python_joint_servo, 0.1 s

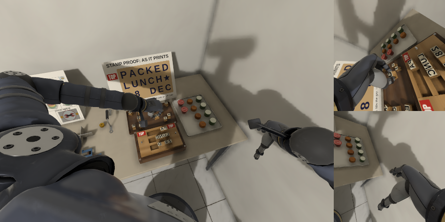R joints 52 45 -59 133 36 -98 69, 458 -146 261, 0 0 -100, 100 0 0, 96, tips 15 -12 123, 21 106 124, 4 106 125, -13 107 122, -28 104 102. L joints 56 76 -91 119 29 -32 38, 458 294 120, 15 11 -98, -84 55 -6, 5, tips 15 -33 124, 16 -61 125, 7 -45 63, -10 -43 56, -22 -42 51. Torso joints 784. Base. Head 29 52. Camera 116 37 708, 53 30 -79, 49 -87 0
right.servo_j([0.908, 0.781, -1.022, 2.314, 0.621, -1.709, 1.198])
right.gripper.move(0.096)
right.move_thumb(0.015, -0.012, 0.123)
right.move_index(0.021, 0.106, 0.124)
right.move_middle(0.004, 0.106, 0.125)
right.move_ring(-0.013, 0.107, 0.122)
right.move_little(-0.028, 0.104, 0.102)
left.servo_j([0.978, 1.318, -1.590, 2.072, 0.502, -0.559, 0.660])
left.gripper.move(0.005)
left.move_thumb(0.015, -0.033, 0.124)
left.move_index(0.016, -0.061, 0.125)
left.move_middle(0.007, -0.045, 0.063)
left.move_ring(-0.010, -0.043, 0.056)
left.move_little(-0.022, -0.042, 0.051)
torso.move(0.784)
base.move(0.000, 0.000, 0.000)
head.move(0.513, 0.912)

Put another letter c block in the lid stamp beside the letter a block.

right.servo_j([0.908, 0.781, -1.022, 2.313, 0.621, -1.707, 1.197])
left.servo_j([0.841, 1.251, -1.488, 2.178, 0.225, -0.905, 1.109])
left.gripper.move(0.000)
left.move_thumb(0.016, -0.045, 0.121)
left.move_index(0.017, -0.049, 0.122)
left.move_middle(0.007, -0.045, 0.062)
left.move_ring(-0.010, -0.044, 0.056)
left.move_little(-0.021, -0.042, 0.051)
